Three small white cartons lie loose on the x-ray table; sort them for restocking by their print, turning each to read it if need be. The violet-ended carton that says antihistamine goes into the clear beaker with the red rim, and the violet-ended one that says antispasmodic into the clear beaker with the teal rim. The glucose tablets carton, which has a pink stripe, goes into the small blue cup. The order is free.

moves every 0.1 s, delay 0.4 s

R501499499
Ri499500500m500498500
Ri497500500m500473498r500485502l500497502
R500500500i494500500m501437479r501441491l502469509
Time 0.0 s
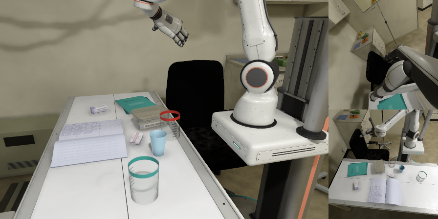C522 R509520577491548587596528495136t521485675i530648677m506649678r482650673l460647646e568464468

Ri493500499m502423446r502417458l509424494
Rm503446440r503431425l510415454
R501499499m502478458r502470435l506447436
Rm501496484r501495467l501487452
Rm500499491r501500492l500501479
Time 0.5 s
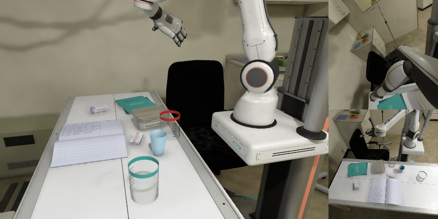C522 R508520577491548587596528495109t521484675i524647677m507583653r483587660l464607655e567464468

Ri500501500m500500493r501500497l501501493
R497501501499498500500t500506501i500496500m500500495l501501496
R493504502498495499500t500511501i500490500r500500499
R487508504496492497500t500513501i500488500
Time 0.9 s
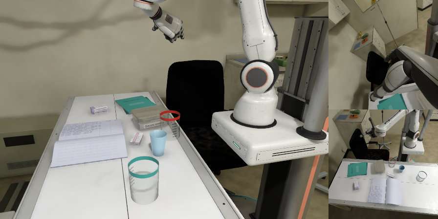C522 R508520577491548587596528495097t521484675i522643678m509562610r486557596l469555589e568464468

R482511506494488496500t500513500i500489500
R478513508494486496500t500512500i500488500
R476513509493484496500t500512500i500488500
R474515509492483496500t500513500i500489500
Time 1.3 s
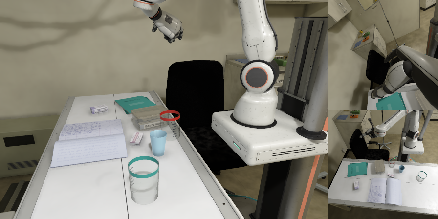C522 R505522578486552585597525500081t522495677i522633678m509562605r486557594l470556585e567464468

R474515509493483496500t500512500i500488500
R475516509493483496500t499511500i499488500
R475515509493482496500t500510500i500495500
R474516509493482496500t500510500i500495500
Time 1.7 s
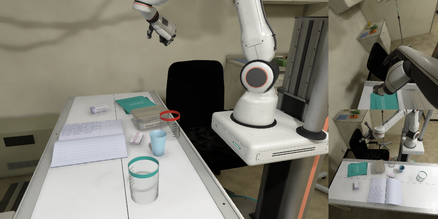C522 R494529582472561574596520519058t522511677i522618678m509562605r486557594l470556585e564465470

R474516508494482497500t500503500i500493499m500500499r500500499l501500499
R474517508494482497500t501515498i502479497m500500496r500501496l501500496
R475517508495482497500t500502500i499500500m500500501r499500500l500499500
R474518508495482496500i499506501m500500502r500500501
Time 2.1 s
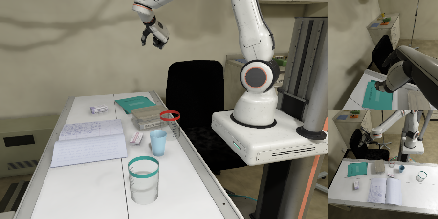C522 R481537585460571558590517541039t521524677i522608678m509562605r486557594l470556585e561467473

R475518508495482496500l500500502
R474520507496482497500r500500501
R474521507496482498500t500499500
R474521506497482497500
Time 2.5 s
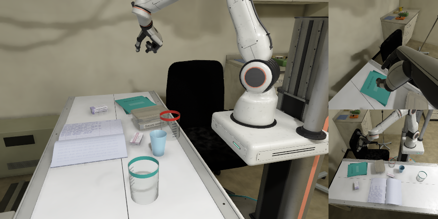C522 R469546588452578540577516562030t522530676i522602678m509562605r486557593l470555584e557469478

R475521506497481497500
R475522505498481498500
R475523505499482499500
R474524504499482499500
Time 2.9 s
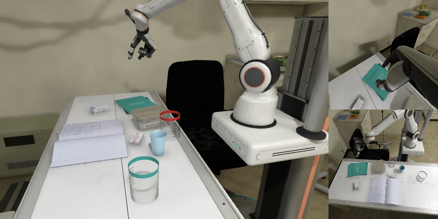C522 R457556591448583522559517579034t521528677i521605678m509562605r486557594l470556585e552474484

R474524503499481499500
R474526502500481500500
R474526501501482500500
R474528500502481500500
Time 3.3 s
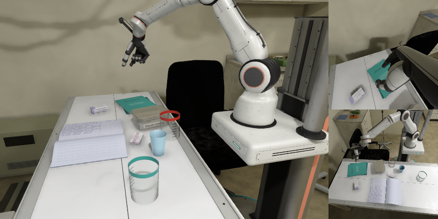C522 R446566592448585505536517592034t521528677i521605678m509562605r486557594l470556585e546480491

R474529500502481500500
R476529500502483501500
R476528499503483501500
R478528498503483501500
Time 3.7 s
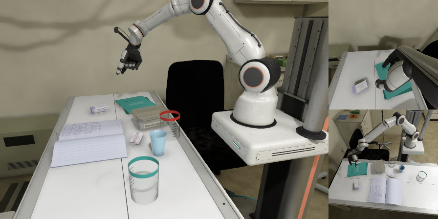C522 R434579592451587490509516598034t521528677i521605678m509562605r486557594l470556585e540489499

R480527497503484501500
R481526497503485502500
R482525496503486502500
R482526495504486502500
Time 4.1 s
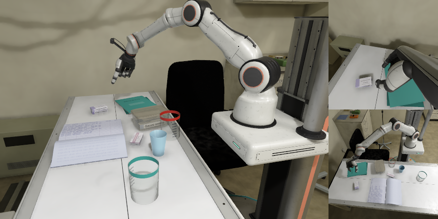C522 R423592591456588480483513598034t521528677i521605678m509562605r486557594l470556585e534500505

R481525494504486503500
R480527492504486504500
R480527491504486504500
R481524490504489504500
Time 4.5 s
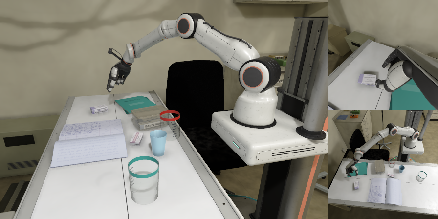C522 R415604590460588475462509592034t521528677i521605678m509562605r486557594l470556585e529512510

R484519491503494503500
R489513492501497502500
R495505495
hold
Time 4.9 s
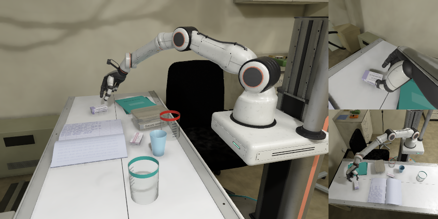C522 R407616586463589473444502583034t521528677i521605678m509562605r486557594l470556585e525526513

hold
R501499500
hold
R501499499
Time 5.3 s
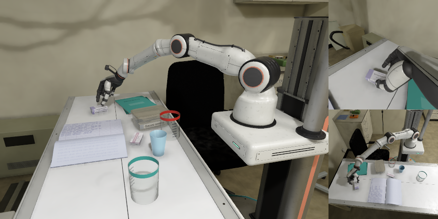C522 R404620584462588472442501581034t521528677i521605678m509562605r486557594l470556585e524530513

hold
R500499498
R496499495
R492501491501499500500
R488502486
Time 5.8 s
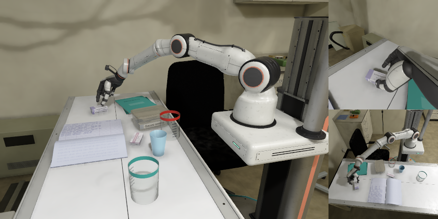C522 R404620584462588472442501581034t521528677i521605678m509562605r486557594l470556585e524530513

R486505484
R486508485500499501500
R488511488
R493511491
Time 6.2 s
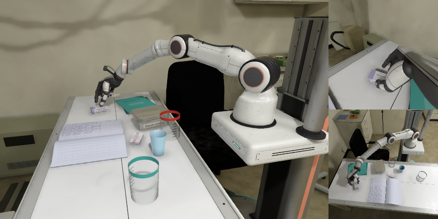C522 R400621581462589473441500581034t521528677i521605678m509562605r486557594l470556585e522532511

R496509494
R499506498
R500503500500500500500
R501501500
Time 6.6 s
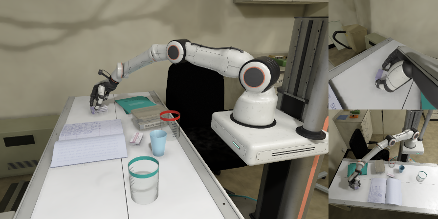C522 R395626576462588472440500580034t521528677i521605678m509562605r486557594l470556585e519537509

hold
hold
hold
hold
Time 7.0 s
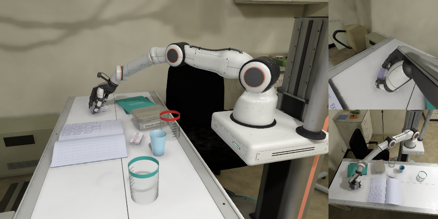C522 R394628575463588472440500580034t521528677i521605678m509562605r486557594l470556585e519540509

R502497499
hold
R502497499
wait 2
Rt500503500i500497500
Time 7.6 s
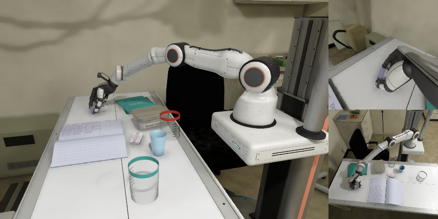C522 R394628575462588472440500580034t521528677i521605678m509562605r486557594l470556585e519539509

Rt500505500i500494500
Rt500505500
Rt500504500i500494500
Rt500504500i500494500
Rt500504500i500494500
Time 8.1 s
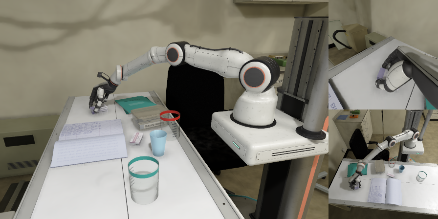C522 R394627575462588472440500580032t521529677i522604678m509562605r486557594l470556585e519538509

Rt500500499i500498499
Rm500500499r500500499l501500499
Rm500500498r500500498l501500498
Rt500501500
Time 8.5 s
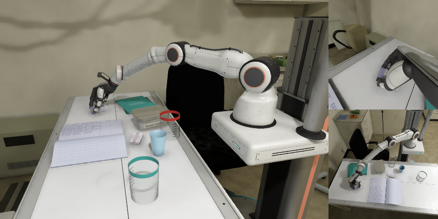C522 R394627575462588472440500580024t521534677i522598679m509562605r486557594l470556585e519538509

Rm500500498
Rr500501499l500500499
hold
R501497499
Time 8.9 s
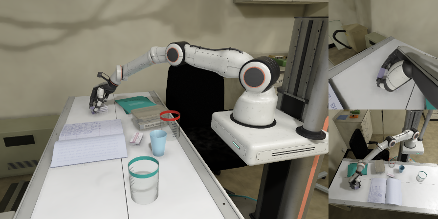C522 R394628575462588472440500580025t521533676i522597678m509562604r486557592l470556583e519538509

R501491499
R501484499t500502500m500500499r500500499
R501474500
R502466498
R503458490500501498500
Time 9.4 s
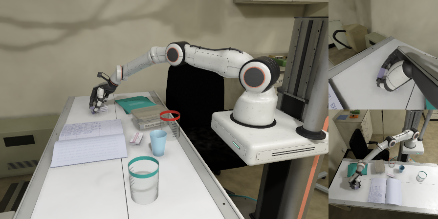C522 R394627575462588472440500580025t521533676i522597678m509562603r486558591l470556583e519537509

R505453480499502496500l500500499
R508458468499502494500
R511467459500502493500
R514473453500502492500
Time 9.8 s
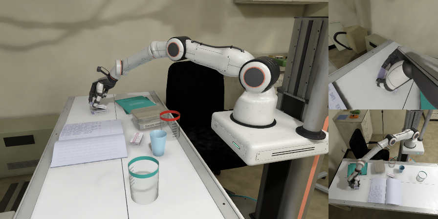C522 R395616575462588472441500581025t521533676i522598678m509562602r486557591l470556582e520526507

R517476451500502492500
R519479450499502493500
R519481450499501494500
R520482450500501495500
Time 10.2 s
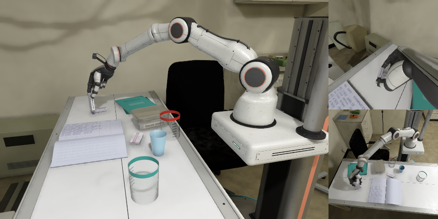C522 R398600561468591473444505583025t521533676i522598678m509562602r486557590l469556582e523505497

R521483451500501495500
R521484451499501495500
R521485451499501496500t501501500
R522486451499501496500
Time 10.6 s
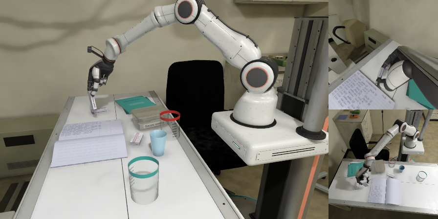C522 R406591540474593474448509585025t521533676i522598678m509562602r486557590l469556582e530489484

R523486450499501496500
R524486450499501497500
R524487450499501497500
R524488451
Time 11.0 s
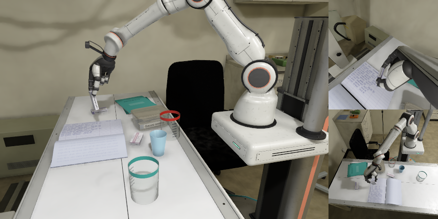C522 R415585519477594475451511586025t522533676i522598678m509562602r486557590l469556582e539478473

R524489451500501498500t500502500
R525490452
R526490451500501498500
R526491452500501499500
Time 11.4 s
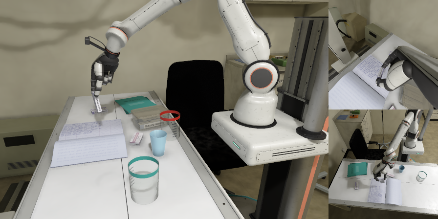C522 R424579498479595475453513587025t522533676i522598678m509562602r486557590l469556582e550470464

R526492452500501499500
R528492451500501500500t499501500
R528492453500501500500
R530494453500501500500
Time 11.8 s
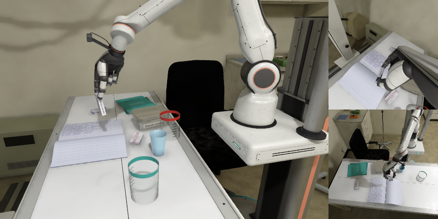C522 R435574478480595477455512589025t522534677i522598678m509562602r486557590l469556582e561465457

R530495452501500501500
R530496452501500501500
R529496454500500501500
R531498454500500501500
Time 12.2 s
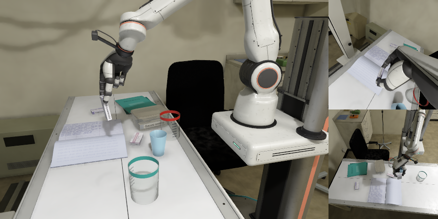C522 R446571457478595479457510590025t521533677i522598678m509562602r486557590l469556582e573462453

R531499455500501502500
R532501454500501502500
R532502455500500502500
R532505456500500502500
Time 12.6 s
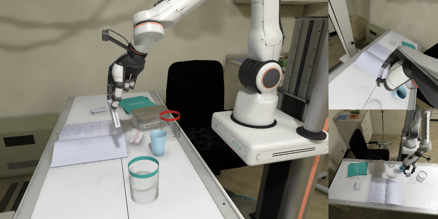C522 R459569437474595481458507591025t521533677i522598678m509562602r486557590l469556582e581461452

R531508457500500503500t501502499
R529510460500499503500
R526511467500499502500
R520511475499500501500t500501500
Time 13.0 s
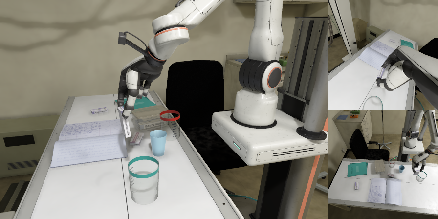C522 R472570418469594483460503591025t521533677i522598678m509562602r486557590l469556582e584460451

R514509482499500500500
R508505490
R504502496500499500500
R501501499
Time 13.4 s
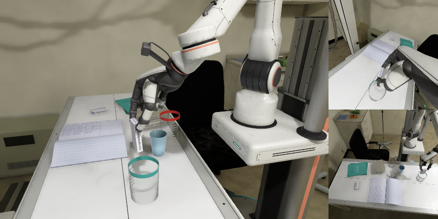C522 R483574402464592485460500592025t522534676i522598678m509562602r486557590l469556582e582461447

hold
R500499501499500499500
hold
hold
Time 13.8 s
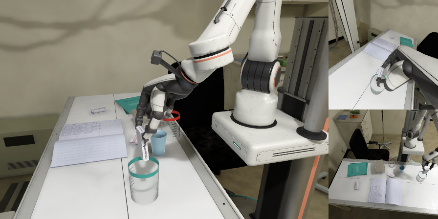C522 R486576398463592485460499592025t522533676i522598678m509562602r486557590l469556582e581461445

hold
hold
R500501501
R499501502
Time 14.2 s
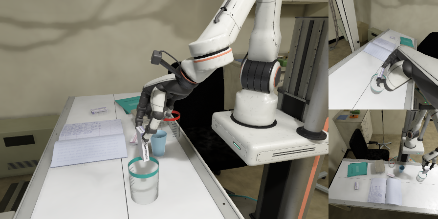C522 R486576398464592484460500592025t522533676i522598678m509562602r486557590l469556582e581461446

hold
hold
hold
R500504502
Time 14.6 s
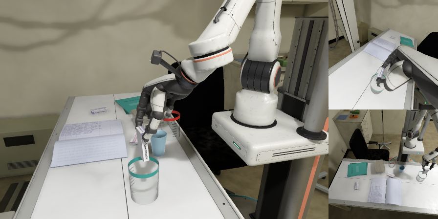C522 R486576398464592484460500592025t522533676i522598678m509562602r486557590l469556582e581461446

R500510504
R499516504
R500519502
R501524501
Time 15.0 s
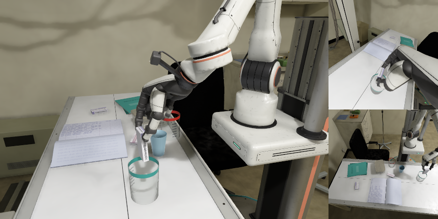C522 R486576398464592484460500592025t522533676i522598678m509562602r486557590l469556582e581461445

R502528501
R502527501
R502525501
R501521501
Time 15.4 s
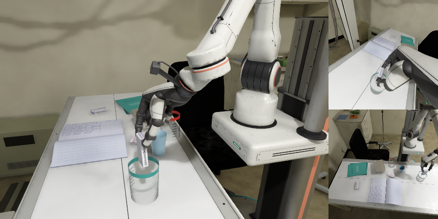C522 R486584399464592484460500592025t522533676i522598678m509562602r486557590l469556582e577462441

R501517502
R501511501
R501507501
R500503501
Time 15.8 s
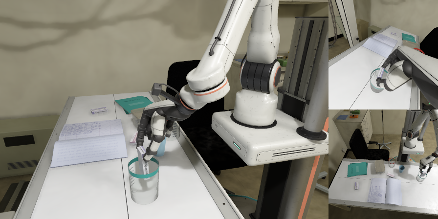C522 R486596399464592484460500592025t522533676i522598678m509562602r486557590l469556582e572464434

R500500501
hold
hold
hold
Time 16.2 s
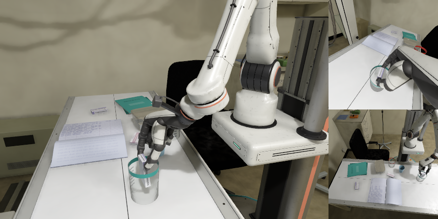C522 R486601399464592484460500592025t522533676i522598678m509562602r486557590l469556582e570465432

hold
R500498501t500501500i500499500
R500496501t500499500i500501500
R500493501t500498500i500502500
R500486501t500497500i500503500
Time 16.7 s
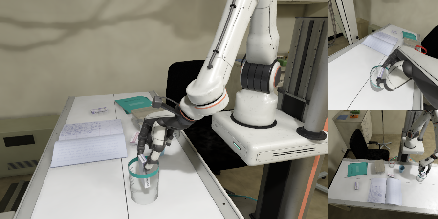C522 R486601399464592484460500592025t522533676i522598678m509562602r486557590l469556582e570465432

R499479504501499500500t500497500i500504500
R492476515504495500500t500496500i500505500m500500502r500500502l500500502
R485480528507492499500m500500503r500500503
R481490539509489498500i499502500l501500502
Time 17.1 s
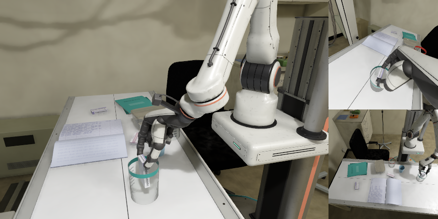C522 R486598399464592484460500592028t521532676i522600678m509562602r486557590l469556582e572464434

R480499545511488498500i499501500l501500501
R480505548512488497500m500500501r500500501l501500501
R482508548513488497500
R484509548513488496500
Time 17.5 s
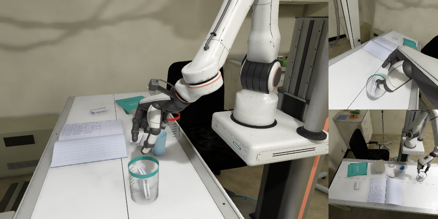C522 R481590410468594489449493586034t521528676i522604678m509562604r486557593l469556584e576462443

R486510549513489495500
R488511549513489495500
R489513550514489495500
R492513548513489494500
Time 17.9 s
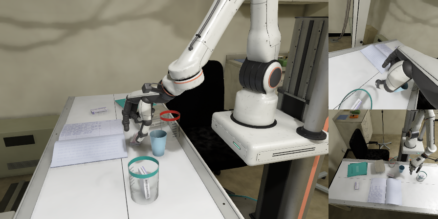C522 R473593431475597500433483572034t521528676i521605678m509562605r486557594l470555584e575462447

R494513548513489493500
R496513547513489492500
R498514548512488492500
R499513546511488492500
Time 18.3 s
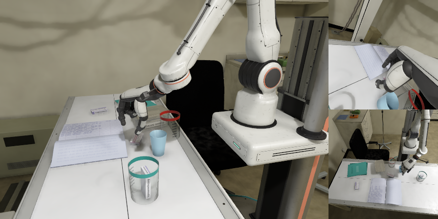C522 R468598453484598515420478556034t521528676i521605678m509562605r486557594l470555584e570462449

R501514544511489491500
R502515542510489491500
R503517540509488490500
R504520536508488490500
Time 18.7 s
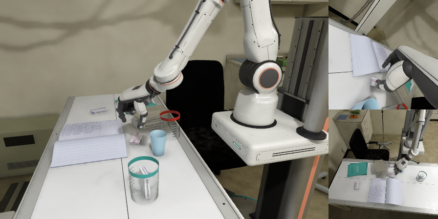C522 R467604474493595529409482536034t521528676i521605678m509562605r486557594l470555584e565463453

R505523530507490492500
R505525520505493494500
R503522510502496497500
R501515504501498499500
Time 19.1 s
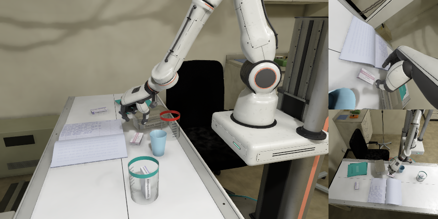C522 R469611492501591541402493518034t521528676i521605678m509562605r486557594l470555584e557466458

R501506501
R501501499
hold
hold
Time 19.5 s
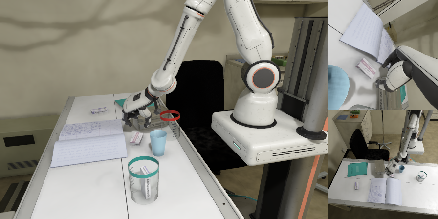C522 R470620498504589545401499510034t521528676i521605678m509562605r486557594l470555584e549470462

hold
hold
hold
R501500499
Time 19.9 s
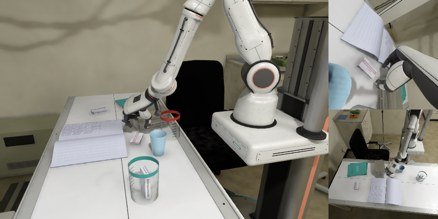C522 R470620498503589545401498510034t521528676i521605678m509562605r486557594l470555584e549470462

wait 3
R501505499
R500511499
R500517499
R500519499
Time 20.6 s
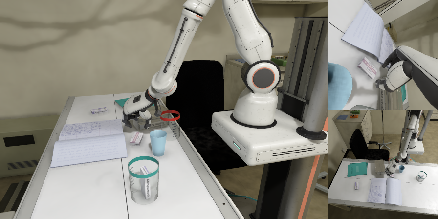C522 R470620498503589545401498510034t521528676i521605678m509562605r486557594l470555584e549470462

R501517499
R500512500
R500508500
R501504500
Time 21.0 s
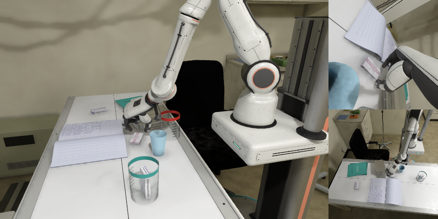C522 R470627497504589545401499511034t521528676i521605678m509562605r486557594l470555584e542474463

R501501500
hold
hold
R501499500t501505500i500495500
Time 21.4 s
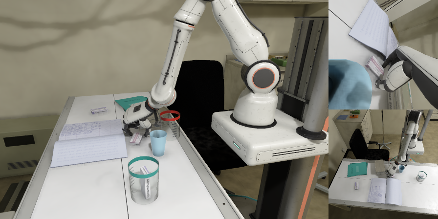C522 R470631497504589545401499510034t521528676i521605678m509562605r486557594l470555584e538476463

R501498499
Ri500495500
Rt500504500i500495500
Ri500495500
Rt500503500i500495500
Rt500499500i500499500
